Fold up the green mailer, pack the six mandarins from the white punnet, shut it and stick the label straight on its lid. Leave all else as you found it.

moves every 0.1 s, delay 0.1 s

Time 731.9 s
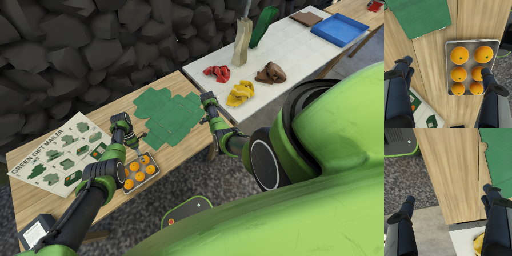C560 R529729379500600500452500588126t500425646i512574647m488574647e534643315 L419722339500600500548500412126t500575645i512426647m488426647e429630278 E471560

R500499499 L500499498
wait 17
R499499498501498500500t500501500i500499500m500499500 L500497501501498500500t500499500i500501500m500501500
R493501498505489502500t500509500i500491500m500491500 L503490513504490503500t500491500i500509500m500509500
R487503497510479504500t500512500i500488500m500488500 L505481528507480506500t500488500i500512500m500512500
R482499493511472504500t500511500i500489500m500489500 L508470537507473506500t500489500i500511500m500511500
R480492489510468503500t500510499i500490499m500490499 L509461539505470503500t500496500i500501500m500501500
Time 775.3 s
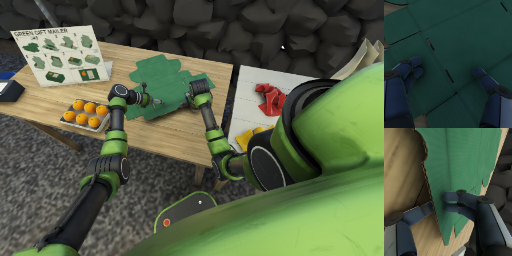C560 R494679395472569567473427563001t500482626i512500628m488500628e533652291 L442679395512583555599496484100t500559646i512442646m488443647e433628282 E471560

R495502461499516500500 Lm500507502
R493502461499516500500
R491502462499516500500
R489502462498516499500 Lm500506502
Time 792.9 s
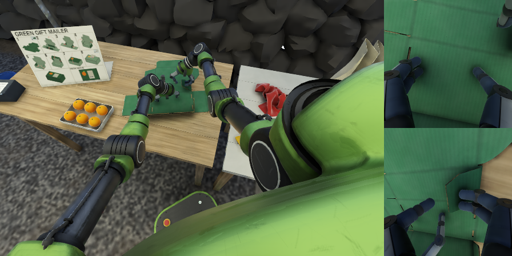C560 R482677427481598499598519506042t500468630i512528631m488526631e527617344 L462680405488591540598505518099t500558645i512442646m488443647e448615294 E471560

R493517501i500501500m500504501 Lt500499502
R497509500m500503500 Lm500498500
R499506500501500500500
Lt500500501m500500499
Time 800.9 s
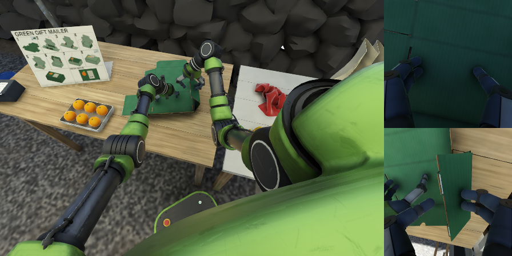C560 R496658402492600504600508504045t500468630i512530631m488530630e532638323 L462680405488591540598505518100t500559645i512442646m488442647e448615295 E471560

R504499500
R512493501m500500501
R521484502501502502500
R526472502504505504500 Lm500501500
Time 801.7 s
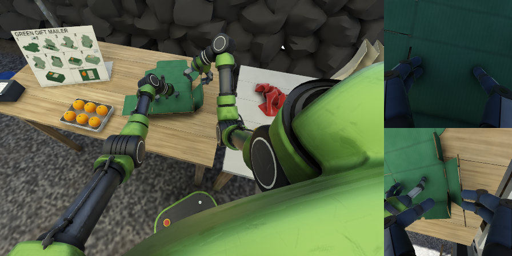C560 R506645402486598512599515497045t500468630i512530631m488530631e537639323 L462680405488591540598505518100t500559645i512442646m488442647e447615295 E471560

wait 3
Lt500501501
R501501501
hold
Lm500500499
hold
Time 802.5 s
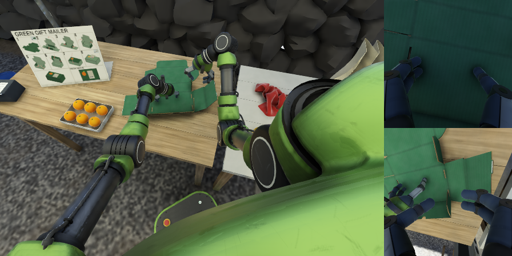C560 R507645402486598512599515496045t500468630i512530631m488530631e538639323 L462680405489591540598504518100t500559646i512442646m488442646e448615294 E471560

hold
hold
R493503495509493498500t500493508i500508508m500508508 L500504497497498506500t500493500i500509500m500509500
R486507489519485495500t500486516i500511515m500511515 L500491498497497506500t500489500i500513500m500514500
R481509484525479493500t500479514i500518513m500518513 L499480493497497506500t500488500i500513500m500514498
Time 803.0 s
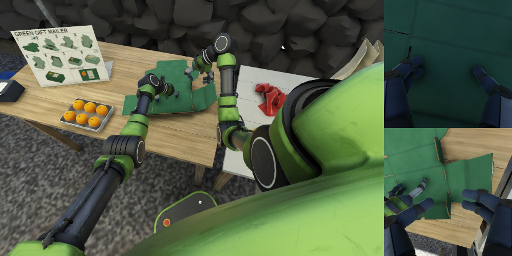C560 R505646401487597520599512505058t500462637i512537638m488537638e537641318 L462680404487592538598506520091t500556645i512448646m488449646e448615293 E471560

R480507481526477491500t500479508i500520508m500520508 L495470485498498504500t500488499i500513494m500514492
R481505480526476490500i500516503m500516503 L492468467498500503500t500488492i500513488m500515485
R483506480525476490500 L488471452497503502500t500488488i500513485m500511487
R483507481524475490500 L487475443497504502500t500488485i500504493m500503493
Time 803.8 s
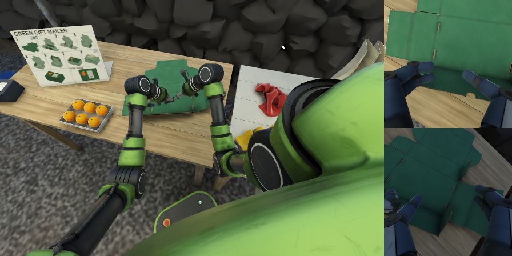C560 R492651390483576563579472555100t500441645i512558646m488558647e534651296 L456662377483592535598512515047t500533631i512469631m488469631e446635274 E471560

R481504472520473488500 L483500441500506503500t500498499i500502499m500502500
R482504470519472487500 L481513443499505504500t500502499i500498500m500497501
R483505470518472487500 L480522445497505504500
R483507471518472487500 L479527446497505503500
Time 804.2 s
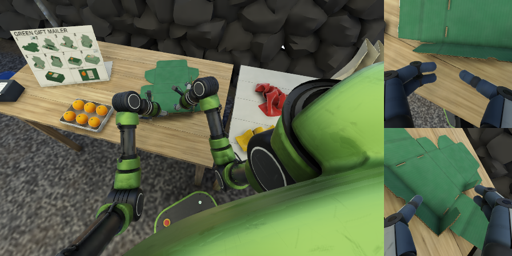C560 R485652381471562573552446567100t500441645i512558646m488558647e536654285 L449663356482591536598516508040t500529629i512471630m488472630e444645259 E471560

R484509473517472487500 L479527446497505503500
R484510474516471485500 L479527446497505502500
R484512475515471484500 L479526446497504502500
R483514479515472484500 L480526446497503502500
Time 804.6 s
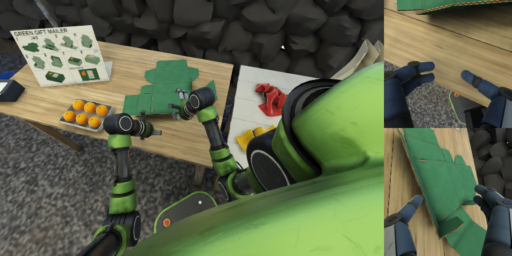C560 R478656370453553571512424564100t500441645i512558646m488558647e539655274 L441674335482592534598519501044t500531629i512470630m488469630e442653237 E471560

R482516484514472484500 L480527446497503502500
R482516487513471483500 L480528447497503503500
R483515488512471483500 L480529448497503503500
R483514489512471483500 L480530448497503503500
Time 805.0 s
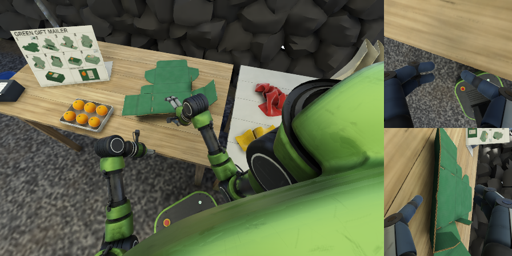C560 R472661365440553561474416548100t500441645i512558646m488558647e540655273 L433684316480593532597522496044t500531629i512470630m488469630e444655219 E471560

R483514489512471483500 L480530448497504502500
R484513490511471482500 L481530447496505501500
R485512490511471482500 L484527450495506501500
R485511490510471482500 L490519465
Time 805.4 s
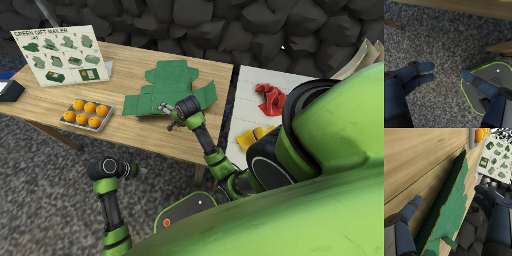C560 R466666362433559545443420521100t500441645i512558646m488558647e538655275 L426695297481594529597523490044t500531629i512470630m488469630e449654203 E471560

R485511490510471482500
R485510490509471482500 L499502496499500500500
R485510490508471482500
R485509489507470481500
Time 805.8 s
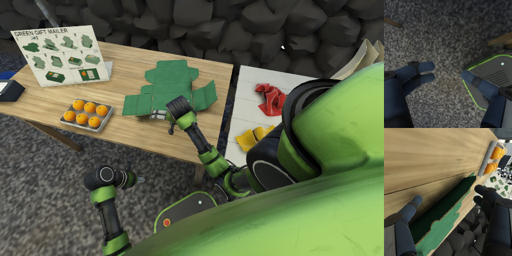C560 R460671358434570528425435488100t500441645i512558646m488558647e534654279 L425697293481594527596523488044t500531629i512470630m488469630e451654201 E471560

R486508488506470481500
R486507488506471480500
R487507488505471480500
R486506489505471480500
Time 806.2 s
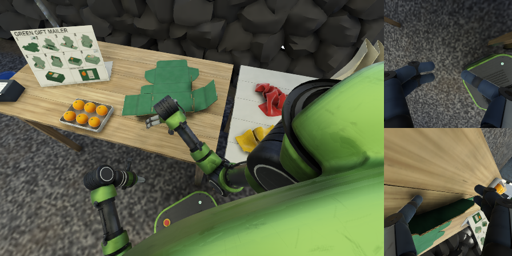C560 R456674354444582513422453459100t500441645i512558646m488558647e530654282 L425697293481594527597523488044t500531629i512470630m488469630e451654201 E471560

R487506488504472479500
R487505487503472478500
R487504486502473477500
R486502486501473477500
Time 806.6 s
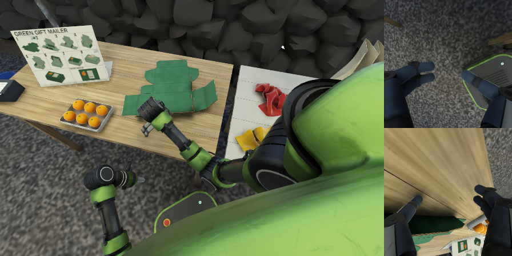C560 R451677349469595500434478428100t500441645i512558646m488558647e520651286 L425697293481594527597523488044t500531629i512470630m488469630e451654201 E471560

R487501486500475478500
R491500490500483485500
hold
R500499498500498498500
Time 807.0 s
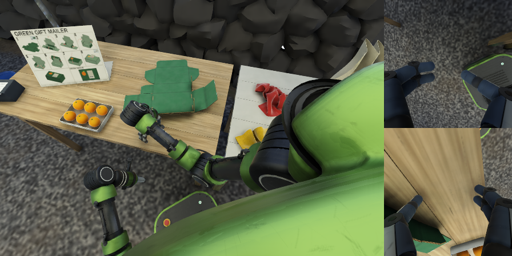C560 R448677345490599495449490414100t500441645i512558646m488558647e513649288 L425697293481594527597523488044t500531629i512470630m488469630e451654201 E471560

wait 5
R501499499
hold
hold
R501497499 L501498499
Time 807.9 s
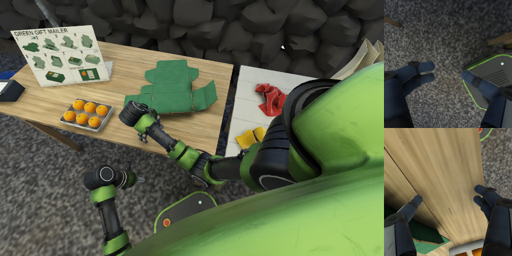C560 R448677345490599495450490414100t500441645i512558646m488558647e513649288 L425697293481594527597523488044t500531629i512470630m488469630e451654201 E471560

R501492499e500494500 L501493499e500494501
R501485499e500486500 L501485499e500486501
R501477499e500478500 L500477499e500479501
R501471499e499475501 L500470499e499476502
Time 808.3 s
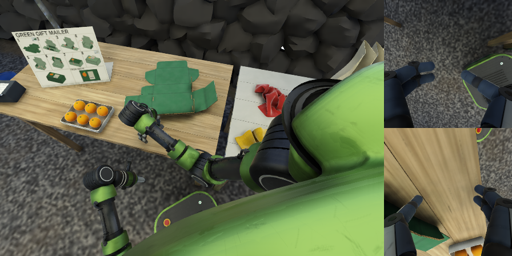C560 R448676345490599495450490414100t500441645i512558646m488558647e513648288 L425696293481594527597523488044t500531629i512470630m488469630e451654201 E471560

R501470499e499474501 L501470500e499475502
R500470500e499474501 L501471500e499475502
R500473500e499474501 L501474500e499475501
R500474500e500475500 L501475499e500475501
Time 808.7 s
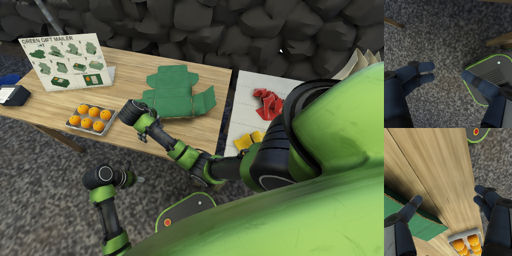C560 R448675345490599495450490414100t500441645i512558646m488558647e512649288 L425695293481594527597523488044t500531629i512470630m488469630e451655201 E471560

R501476499e501475500 L501476499e500475500
R501476499e501475500 L501475499e500475501
R501475499e500475500 L500474500e500475501
R501475500e500475500 L500475500e500475501
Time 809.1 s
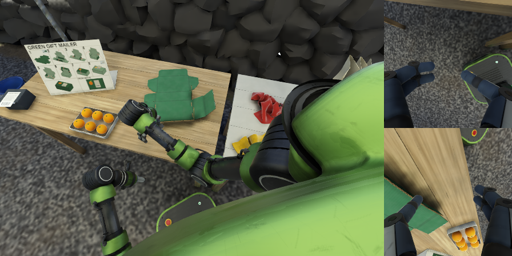C560 R448675345490599495450490414100t500441645i512558646m488558647e512649288 L425695293481594527597523488044t500531629i512470630m488469630e451655201 E471560

R501476500e501475500 L501476500e500475501
R501481500e502476499 L501481499e500475499
R501488499e502483499 L501488499e500482499
hold
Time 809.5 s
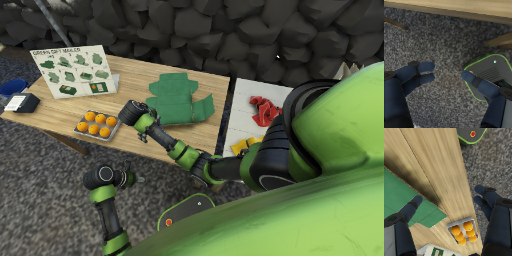C560 R448677345490599495450490414100t500441645i512558646m488558647e513649288 L425697293481594527597523488044t500531629i512470630m488469630e451654201 E471560

hold
hold
B500501499
B503504493
B507510483
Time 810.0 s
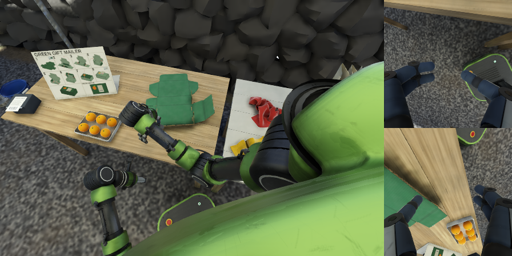C560 R448677345490599495450490414100t500441645i512558646m488558647e512649288 L425697293481594527597523488044t500531629i512470630m488469630e450654201 E471560

B512518471
B517525460
B522531450
B526536441
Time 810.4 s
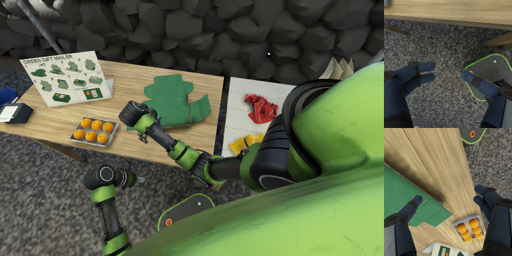C560 R447677345490599495450490414100t500441645i512558646m488558647e511649288 L424697293481594527596523488044t500531629i512470630m488469630e449654201 E471560

B530540434
B532543428
B534545424
B535546422
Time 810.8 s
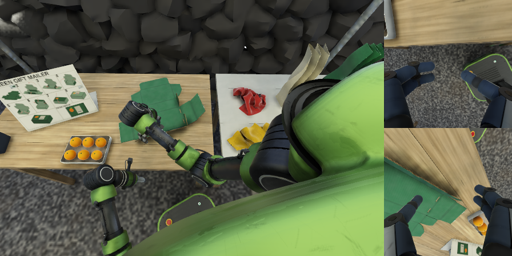C560 R448677345490599495450490414100t500441645i512558646m488558647e512649289 L425697294481594527597523488044t500531629i512470630m488469630e451654202 E471560

B535546422
B534545423
B533544426
B531541431
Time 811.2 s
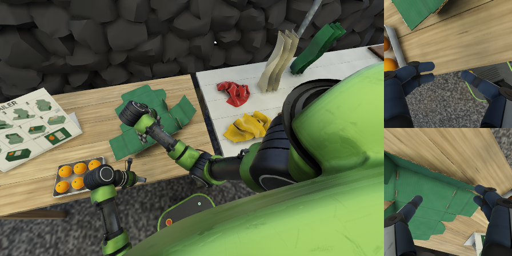C560 R448677345490599495450490414100t500441645i512558646m488558647e513649289 L425697293481594527597523488044t500531629i512470630m488469630e451654202 E471560

B527537438
B523532446
B519527455
B515521466
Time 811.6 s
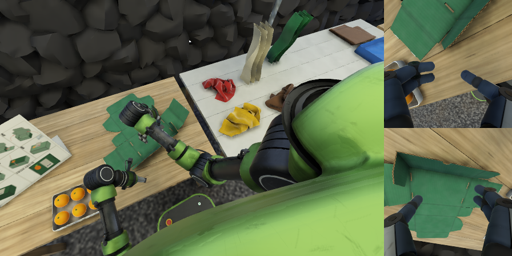C560 R448677345490599495450490414100t500441645i512558646m488558647e514649288 L426697293481594527597523488044t500531629i512470630m488469630e452654201 E471560

B510514477
B504506489
hold
hold
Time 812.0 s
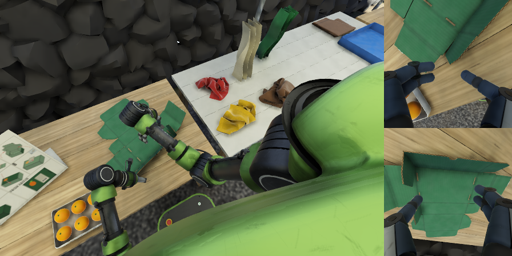C560 R449677344490599495450490414100t500441645i512558646m488558647e514649288 L426697293481594527597523488044t500531629i512470630m488469630e452654200 E471560

hold
hold
hold
R494521508502507502500 L494517507501504500500
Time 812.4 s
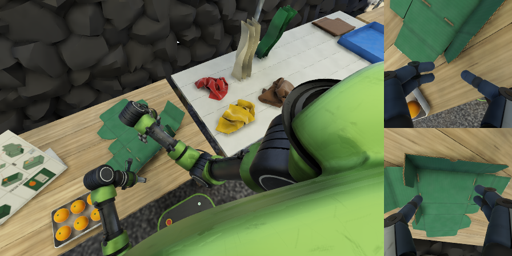C560 R448677345490599495450490414100t500441645i512558646m488558647e512649288 L425697293481594527596523488044t500531629i512470630m488469630e451654201 E471560

R491542516504513503500 L490534514501507499500
R488557521505518505500 L487546520501510499500
R487559523506518505500 L487545521501510499500
R488556521506517505500 L491531514
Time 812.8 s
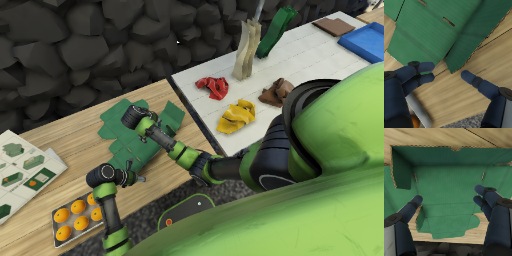C560 R444691351486599501437492423100t500441645i512558646m488558647e511648290 L422709299485594530595522479044t500531629i512470630m488469630e449655208 E471560

R490551517505515505500 L496514506501503500500
R494539510
R498529504502505502500
R500523501
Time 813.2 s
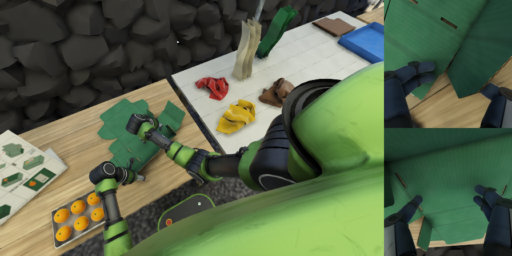C560 R441708356482598508426492433100t500441645i512558646m488558647e509646291 L420715301486594531594522476044t500531629i512470630m488469630e448655210 E471560

R500520500 Lt500501501
R501518499
R502517499t500501501
Rt500502502 Lt500501500
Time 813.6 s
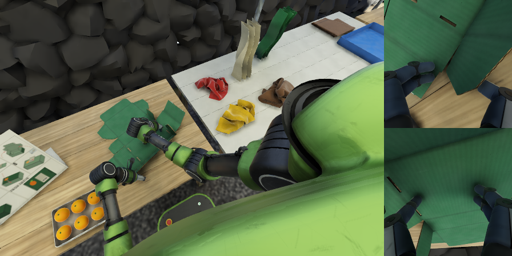C560 R439712358484598512425496435101t500439644i512558646m488558647e507646294 L420715302486594531594522476044t500531629i512470630m488469630e447655212 E471560

L500501502
hold
Rt500503502 L498500503500500499500
Rt500503502i500499501 L492495508502500496500t500502501
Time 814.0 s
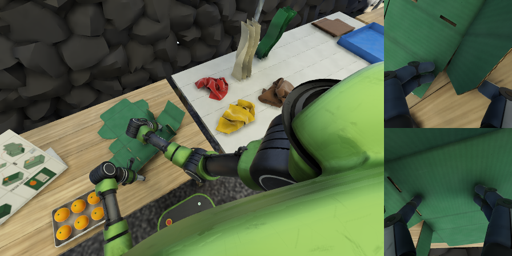C560 R439712358485598513424497435101t500440645i512559646m488558647e506646293 L420715302486594531594522476045t500531629i512470630m488469630e447655212 E471560

L484489515504499493500
Rt500503502 L480484521507499491500t500500501
Rt500503502 L480483524508499491500t500499499
L485484527509500490500
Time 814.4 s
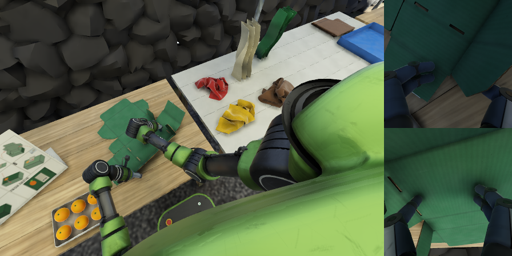C560 R440712358485598513424497435101t500440645i512559646m488558647e506645293 L415711307494593537596515477046t500533630i512470630m488469630e444655218 E471560

Rt500503502 L490486530509501490500
Rt500504502 L498489532509503489500t500498499
L505491533508504488500
Rt500504502i500498501 L513494531505504487500
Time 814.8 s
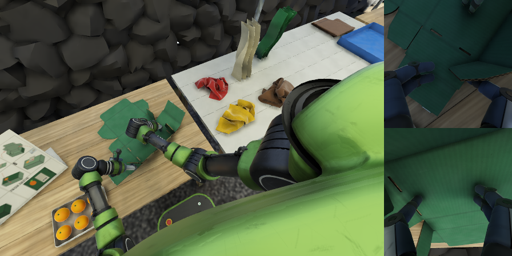C560 R440712358485598513424497435101t500440645i512559646m488558647e506645293 L412706317507588547597505477045t500532629i512470630m488469630e439655226 E471560

L519497529502504487500t500499500
L524501525498504489500
L528505521495503491500t500500501
Rt500505502 L531508515493502494500t500501501
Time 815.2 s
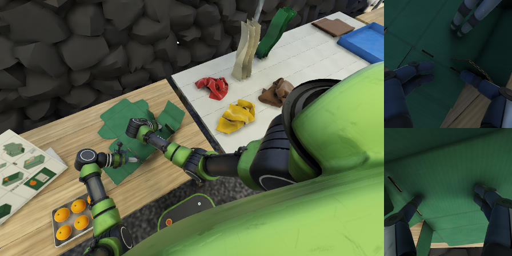C560 R440712358485598513424497435101t500440646i512558647m488558647e506645293 L419705327522585548595491472043t500530629i512470630m488469630e435654233 E471560

L532512510492502496500
L531515505493502499500
L528517501494501500500
Rt500504501i500497501m500497501 L519513500496501501500t500501500
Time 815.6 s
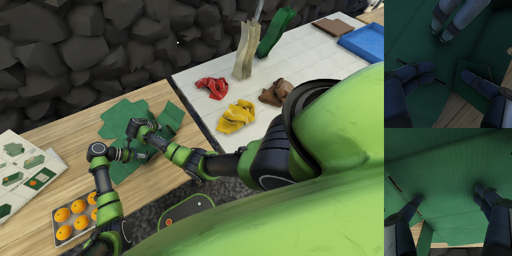C560 R440712358485598513424498435101t500440646i512559647m488558647e506645293 L429708329527587540594484470044t500531630i512470630m488469630e435653236 E471560

Rt500508501i500494501m500494501
Rt500512501i500490501m500491501
Lt500502501
Rt500510501i500492501m500498500 L501501501t500503501
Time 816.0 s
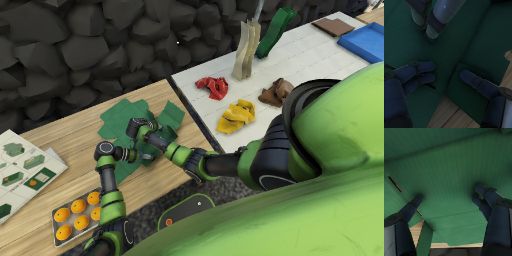C560 R440712358485598513424497435098t500441645i512559647m488553647e506645293 L434711329527589537594484470043t500530629i512470630m488469630e436653236 E471560

Rt500506502i500495501m500503500 L500499501501499498500
Rt500504501i500496500m500505499 L498487502503496489500
Rt500503501i500497500m500505499 L495473503507493479500
Rt500503501 L494462503509491473500
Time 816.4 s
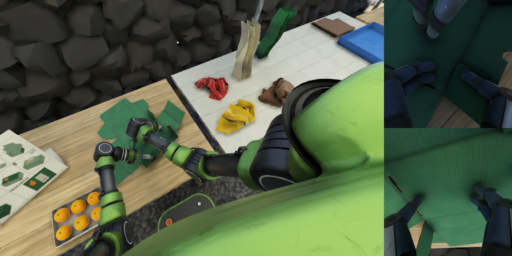C560 R440712358485598513424497435097t500441645i512558646m488552647e506646293 L434710329530587539594481471045t500532630i512470630m488469630e436653235 E471560

Rt500502502i500498501m500503500 L494458502511491473500
Rt500502502 L493459502510490477500
Ri500499501 L488465502506489482500t500499500
Rt500502501 L475485506496485490500
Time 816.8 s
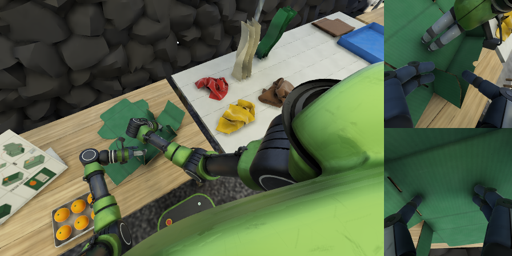C560 R440712358485598513424497435100t500440644i512558646m488556647e507645293 L432695329550569552586455478046t500533630i512470630m488469630e435654233 E471560

L461505509485481496500
L452519511477478501500
L450523511474477502500
L450523510474477503500
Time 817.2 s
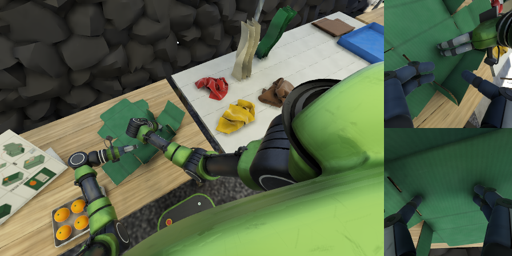C560 R440712358485598513424497435100t500440644i512557646m488557647e506646293 L418695332542574552585447508045t500532630i512470630m488469630e431653235 E471560

L451523510474477503500
Rm500501500 L451522509474477504500
L451522508475476505500
L451521507475476506500
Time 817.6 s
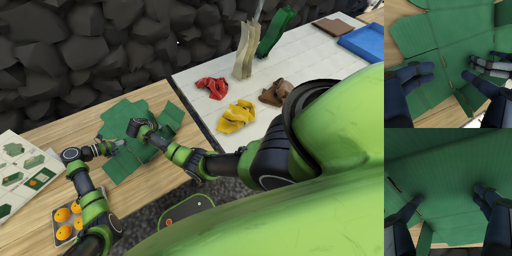C560 R440712358485598513424497435100t500440644i512557646m488557647e507646293 L399703335526590535578459547045t500532630i512470630m488469630e424650242 E471560

L454520506477477506500
L468513505484484504500
hold
hold
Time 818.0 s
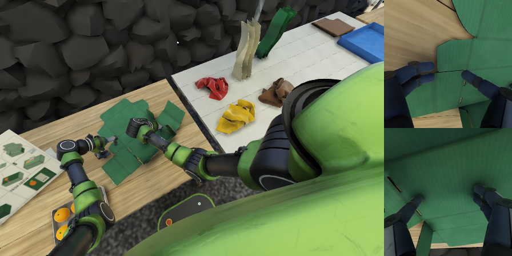C560 R440712358485598512424497435100t500440644i512557646m488557647e507646293 L385710336515597516565478573045t500532630i512470630m488469630e419646249 E471560

hold
hold
hold
L501501502
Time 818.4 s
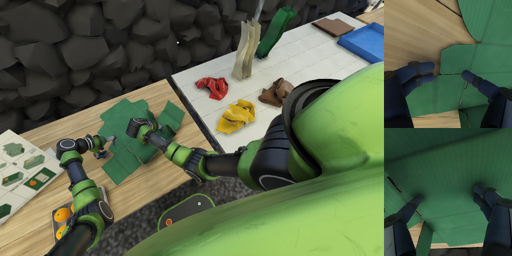C560 R440712358485598512424497435100t500440644i512557646m488557647e507646293 L384710336514598516565478573045t500532630i512470630m488469630e419646249 E471560

L501502503
L502502504
hold
hold
hold
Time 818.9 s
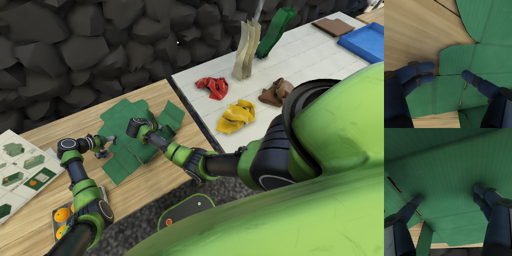C560 R440712358485598512424497435100t500440644i512557646m488557647e507646293 L385710336514598516565478573045t500532630i512470630m488469630e419646249 E471560

L500507502
L501514503
L502517504
L504515505
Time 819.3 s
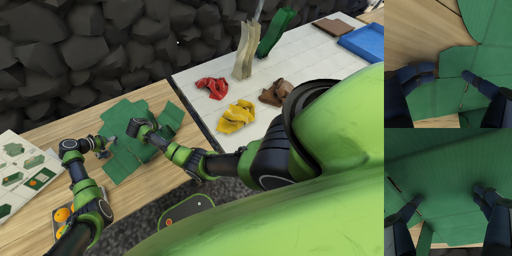C560 R440712358485598512424497435100t500440644i512557646m488557647e507646293 L385713337515598516565478573045t500532630i512470630m488469630e419646250 E471560

L505510506
L507506508501500499500
L508504509502500498500i500500501m500500501
L508502509504500497500
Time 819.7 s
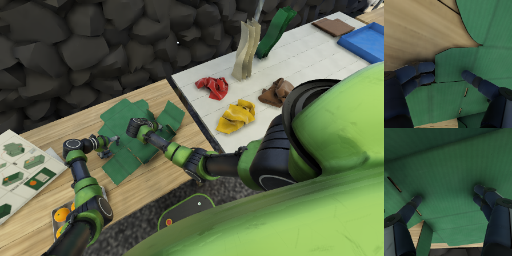C560 R440712358485598513424497435100t500440644i512557646m488557647e506646293 L386716339515597517565478573045t500532630i512470629m488470629e418645251 E471560

L507498507505501496500
L506494506505501495500
L506489506502500498500i500504501m500505501
L507484508498500502500i500506500
